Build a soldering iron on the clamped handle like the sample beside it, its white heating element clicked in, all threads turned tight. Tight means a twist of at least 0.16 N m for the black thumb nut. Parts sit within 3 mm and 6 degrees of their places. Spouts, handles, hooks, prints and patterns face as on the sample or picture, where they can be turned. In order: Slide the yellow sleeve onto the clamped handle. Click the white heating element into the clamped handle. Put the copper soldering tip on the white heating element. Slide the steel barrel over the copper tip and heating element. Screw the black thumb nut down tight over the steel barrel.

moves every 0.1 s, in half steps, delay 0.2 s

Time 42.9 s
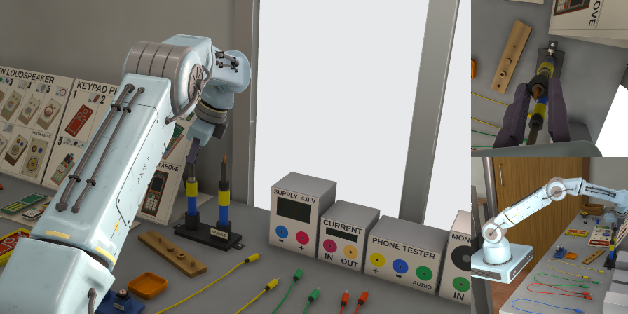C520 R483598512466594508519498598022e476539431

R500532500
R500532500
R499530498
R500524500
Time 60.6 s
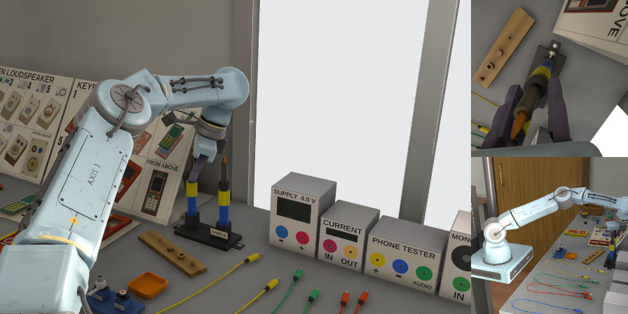C520 R482608513465594497489500599031e455559446

R503502498498536501500
R506502498498570501500
R506504498497594500500e432478493
R508504497497610500490
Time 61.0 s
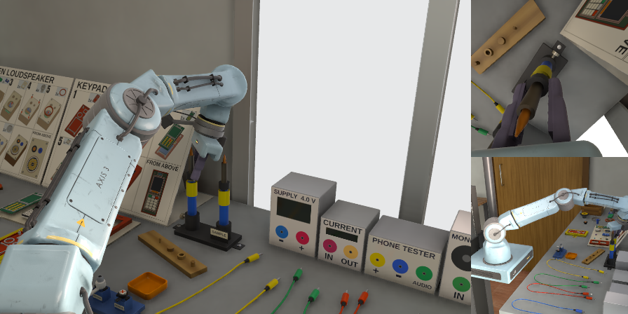C520 R482608513466594494481499598023e456559446

R506504495497616500500e405500496
R505504494498616501500e402516499
R505504494500612500500e404530499
R504502492499608498500e408544501
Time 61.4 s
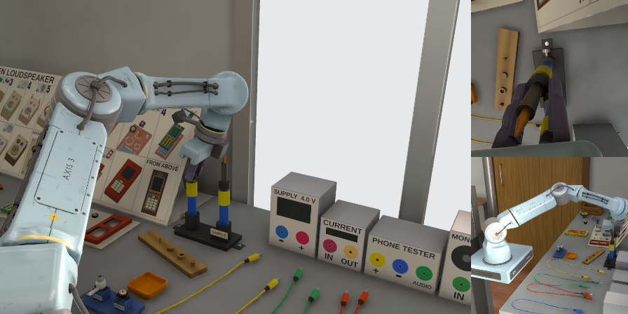C520 R484608512471594520554499584023e440555445

R502502493500604500500e416556501
R501502494500602500500
R501502494502596499500
R499502496502596499500e450576503
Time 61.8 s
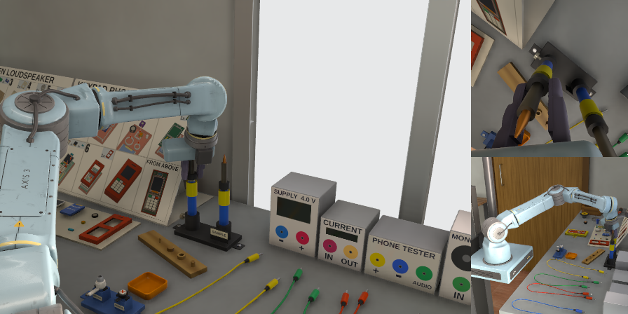C520 R484608510493594534598500520023e421564445

R499502496502594499500
R498500497502594496500
R499500496502596496500e496588511
R498500497502592496500e518602517
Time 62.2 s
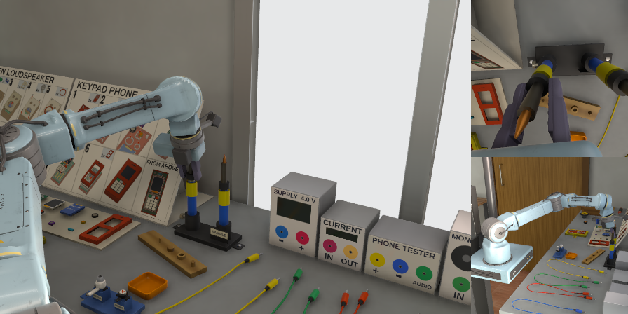C520 R483608508516594531588500452023e411577445

R499500498502588496500
R500500500502566496500e522536509
R503500500500534497500
hold
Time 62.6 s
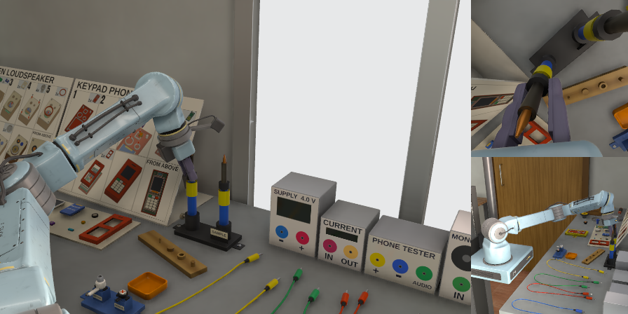C520 R482608507532594513539500408023e412593447

hold
R506500498500502497510
R506500495500496497508
R510500497502468499500
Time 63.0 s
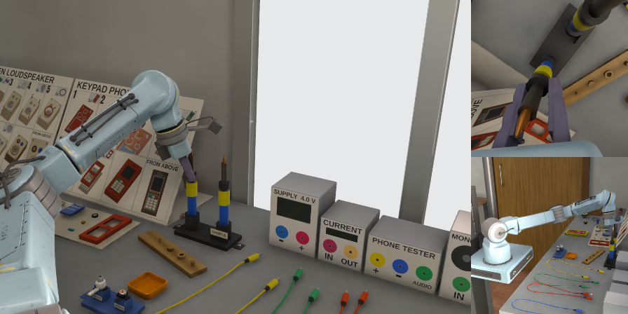C520 R481608507534594509526499403023e414595448

R507496502503436500500
R506496505500418500500e489474496
R508500507500412500500e499462498
R509500508500410500500e506444498
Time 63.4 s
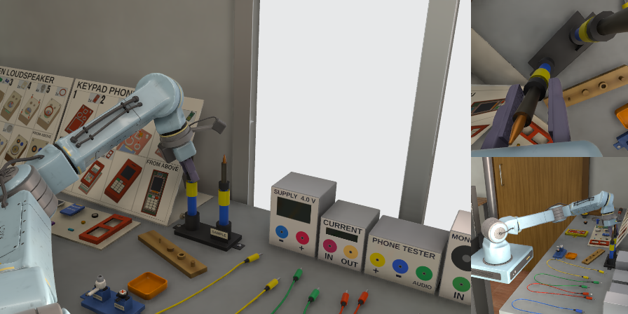C520 R483608507531593517549500413031e412593447

R504500509500410500500e513438498
R503500510500408500500e527432500
R503500510501406502500e540430500
R501498512498406501500e557432503
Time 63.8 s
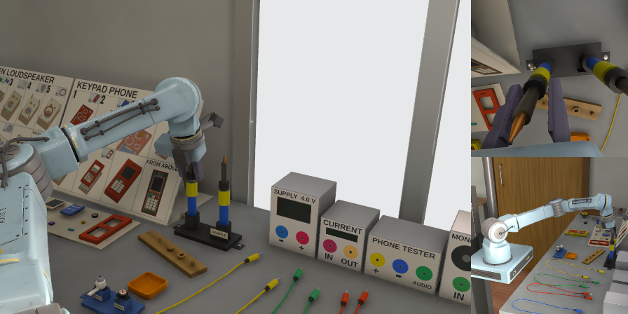C520 R484608508514593533592499462031e412583447

R498500511498402501500e566434501
R496500511500400500500e576438501
R493500510500394500500e580448497
R492500509500390500500e589462499
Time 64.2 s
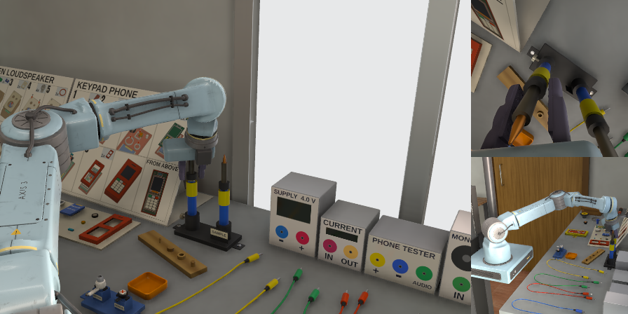C520 R485608511489594533595500532031e424568447

R490498507501388502500e593476501
R489498506501388502500e588494501
R490500503500392500500e581508502
R490500500500404500500e567518503
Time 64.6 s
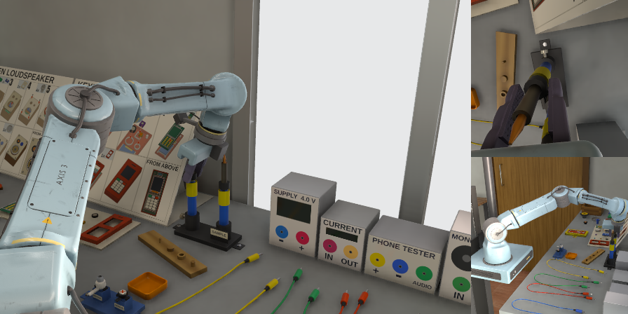C520 R483608513468594515541499591031e442559447

R493498498501432502486
R496500495501468502500
R501502494500506500500
R503502498499546498500
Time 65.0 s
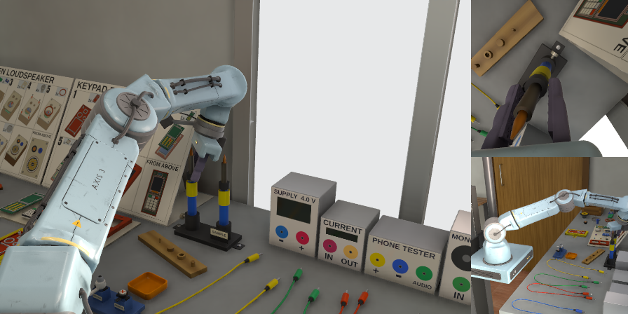C520 R481608513466594492474499596028e457562447

R506502498499578498500
R508504497497602500500e423490497
R508504494497612500490e410504500
R508504494497616500500e404518499
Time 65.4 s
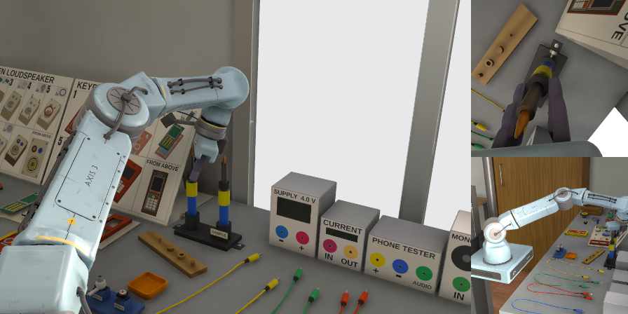C520 R482608513465594501501499600023e451559446

R507502492498616501500e406532501
R504502492500610500500e408546501
R504502492499608498500e416558501
R502502493499602498500e428566501
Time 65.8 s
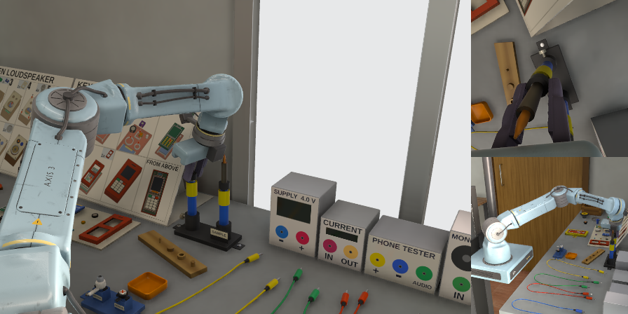C520 R484608511477594527575500567023e432562446

R501502494502600499500
R501500494502598499500e446578498
R499500496500594497500
R499500496502596496500
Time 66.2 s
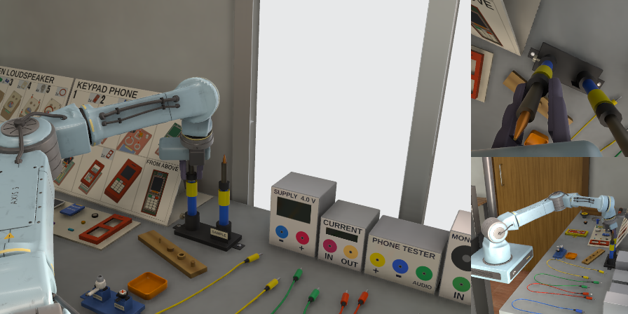C520 R484608509501594535600500496023e417575446

R498500497502594496500e486568501
R498500497502594496500
R498500497502590496500
R498500497502584496510
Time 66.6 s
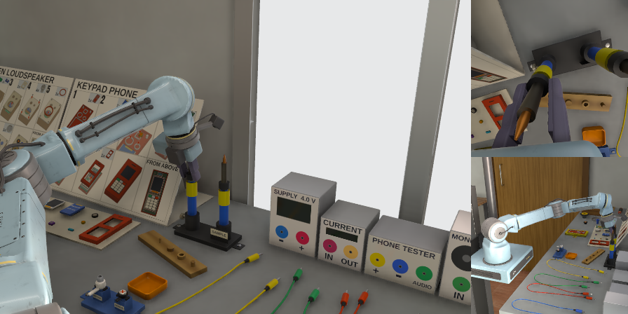C520 R483608508523594526575500433023e411589447

R500500497502556496508
R502500496
R503496498502478499500
R506498501500442500500e486488495
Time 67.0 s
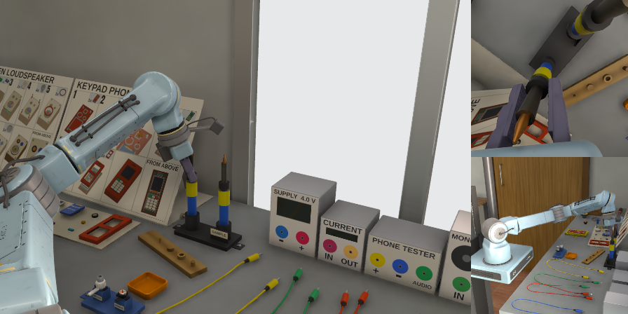C520 R482608507535593509528499404031e413595448

R508498504501420502500
R508500507500412500500
R509498508500410500500e507450500
R506500511498410501500e517442500
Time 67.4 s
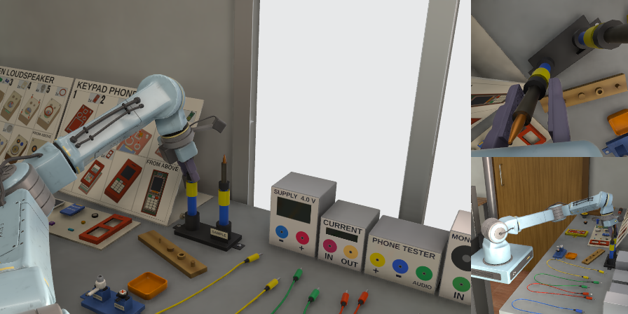C520 R483608507529593521559500419031e411592447

R506500511498408501500e527434500
R500500510501406502500e538432501
R500500510501406502500e551432502
R498500511500404500500e563432501
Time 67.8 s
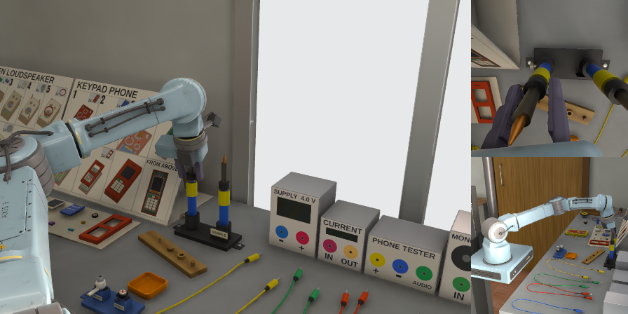C520 R485608509509594534597499475031e414579447

R497500512500398500500e574438499
R494500512500396500500e583446501
R492500509500392500500e587458500
R490498507500386500500e593474501
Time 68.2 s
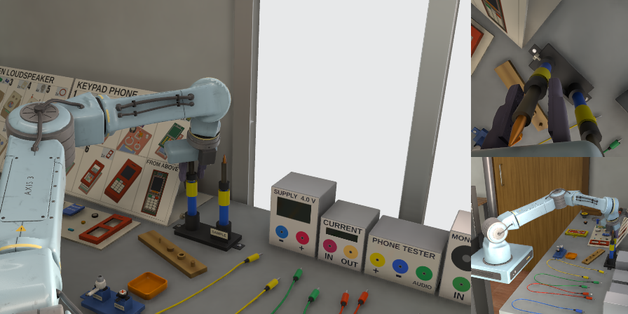C520 R485609511484594532588499547031e427565447

R489498506500384500500e593490501
R490500503501388502500e584506502
R490500500501404502500
R492500499500426500486
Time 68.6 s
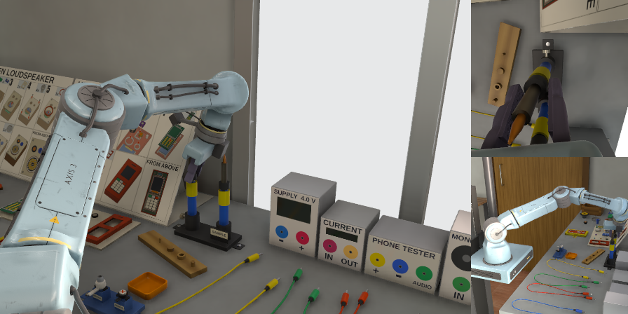C520 R483609513467594509524499597031e446559447

R496500495500460500500
R501500494500498500500
R503502498500538500500
R506502498499572498500
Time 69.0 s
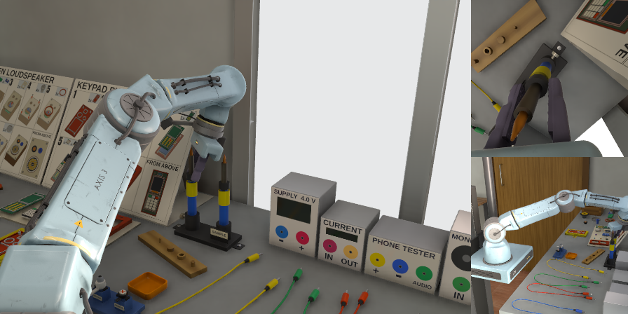C520 R481608513467594490470499596024e457562447

R508502497497598500500e428488497
R509502496498612501490e413500497
R508502494497616500500e407512499
R507502492497616500500e402528499
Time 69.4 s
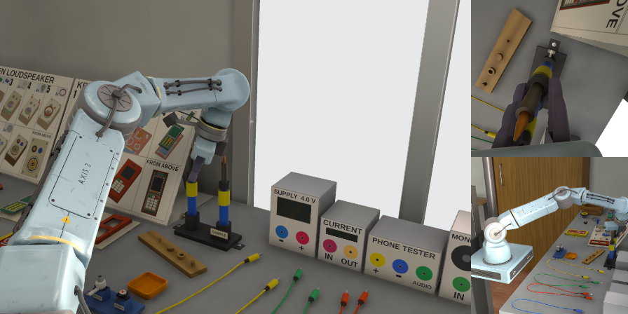C520 R482608512466594507517499599023e448559446

R505502494499612498500e408542501
R504502492500608500500e416556501
R502500493500602500500e426566501
R502500493502598499500
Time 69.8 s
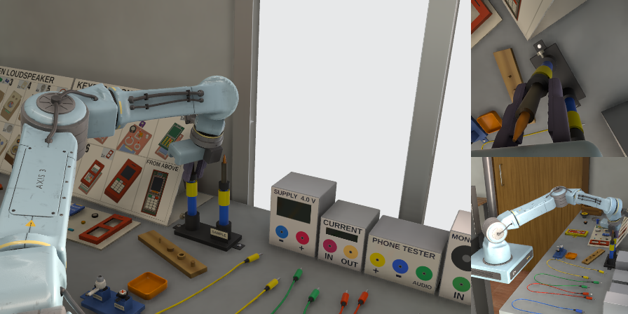C520 R484608511482594530585500553023e428564446

R501500494502598499500
R500500493500598497500e457576499
R499500496502594496500
R498500497502594496500
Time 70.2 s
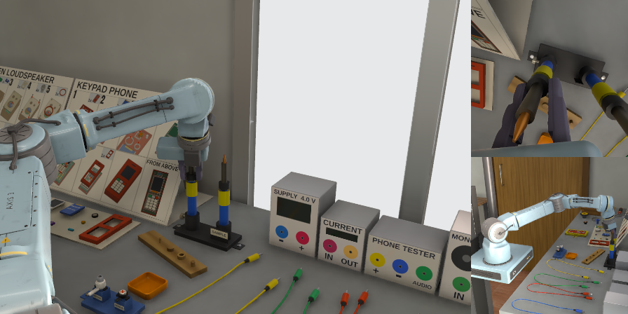C520 R484608509506594534598500482023e415577446

R498498497502594496500e498560504
R498498497502590496500e516566511
R498498497502586496500
R499498498502562496500e520530507
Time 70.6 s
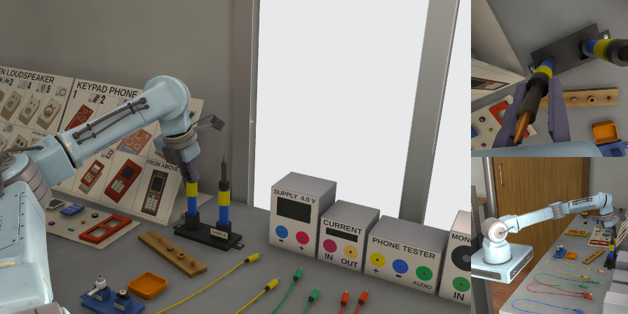C520 R482608507527594522565499424023e411591447

R503498500502530496500
hold
hold
R506498498502502499510
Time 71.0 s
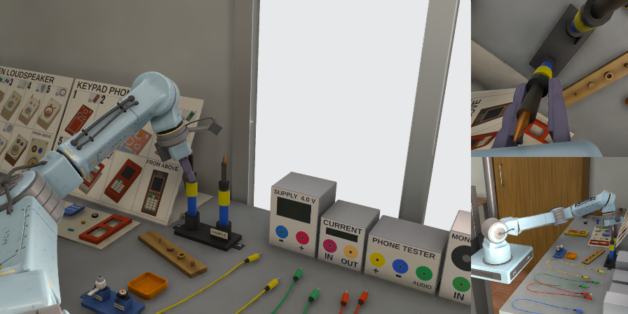C520 R481608507535593509527499404023e415598448

R506498495502496499508
R508498497502468499500
R505498504500436500500
R508498507500418500500e486472495
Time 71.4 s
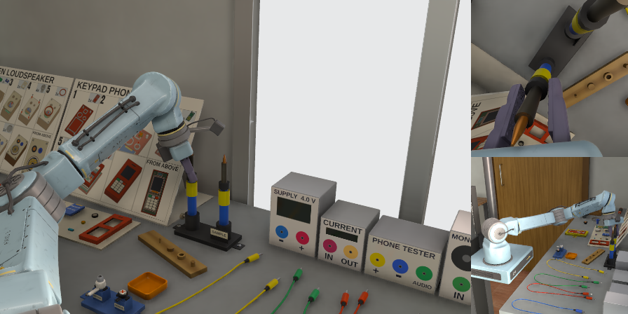C520 R482609506535593509527499404031e415598448

R508500507501412502500e496466498
R506500508501410502500
R507500510500410500500
R504498509500408500500
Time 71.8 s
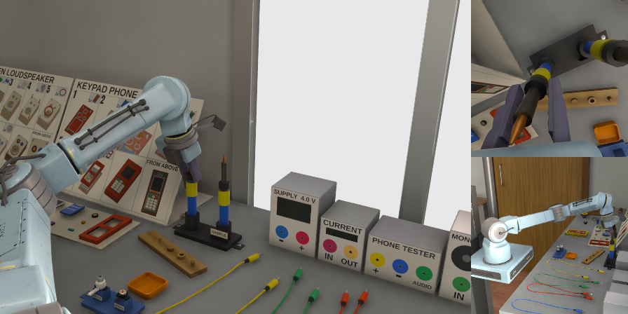C520 R484608508524593526575500433031e412592447

R503500510500408500500e536432501
R498500511500406500500e550436503
R498500511498402501500e560434500
R496498511498398501500e573434501
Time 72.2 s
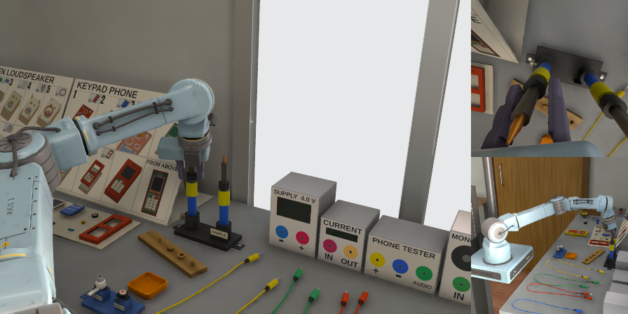C520 R485608510502593536600499496031e417578447

R494500512500394500500e582442499
R490500510501390502500e588454497
R489498506501386502500e592470499
R491498504500386500500e589488499
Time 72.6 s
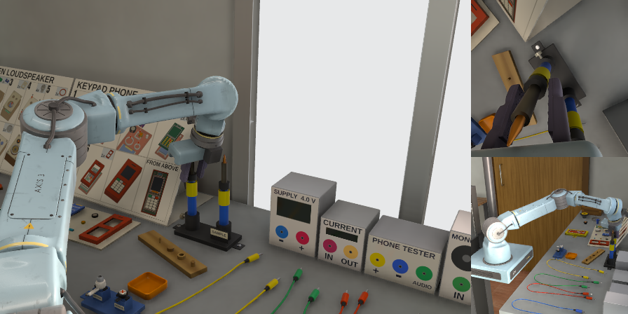C520 R484609512478594526575499566031e432565447

R490500503500392500500e581506502
R490500500501406502500
R493500498503434500486
R498500497502468499500
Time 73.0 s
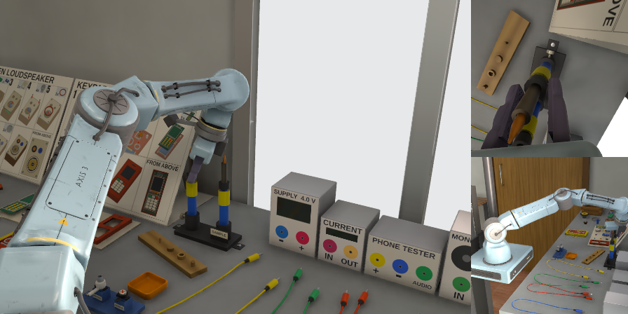C520 R482608513465594500500500600031e451561447

R501500494500506500500
R503502498498546501500
R506502498497578500500e446488498
R508502497497602500500
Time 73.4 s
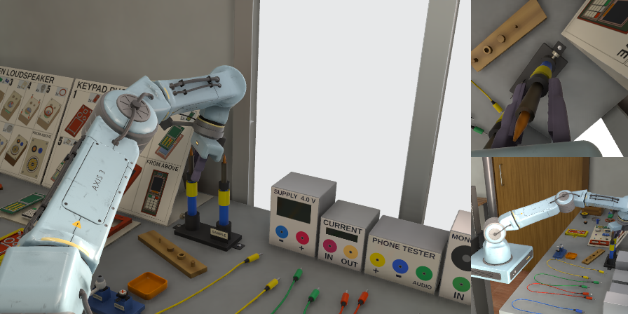C520 R481608513466594492474499596023e455562447

R508502497497614500490e410506500
R508502494497614500500e410524503
R505502494499614498500e407538502
R505502494500610500500e410552500
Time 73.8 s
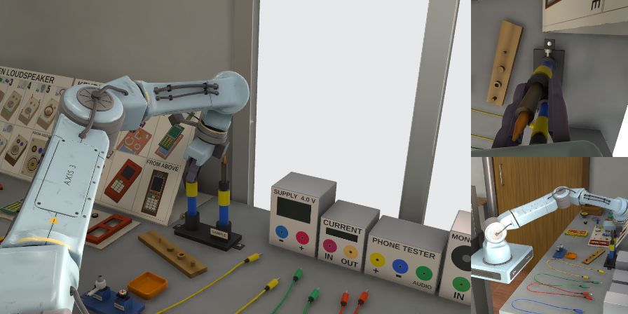C520 R483608512468594515542499591023e441561447

R502502493500608500500e422564503
R502500493500602500500
R501500494502600499500
R501500494500596497500e454578499
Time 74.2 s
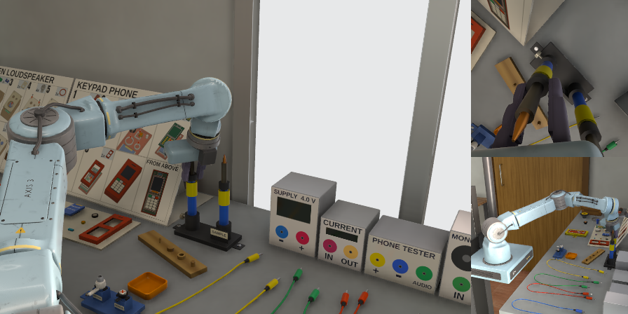C520 R484608510489594533594500533023e423571447

R499500496500594497500
R499500496502594496500
R498500497502594496500e492564503
R498500497502594496500
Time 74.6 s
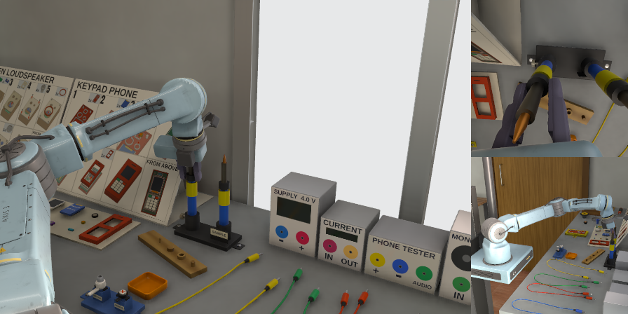C520 R483608508513594532593500463023e413585447

R498498497502590496500
R496498498502584496500
R500498500502556496500
R503498500
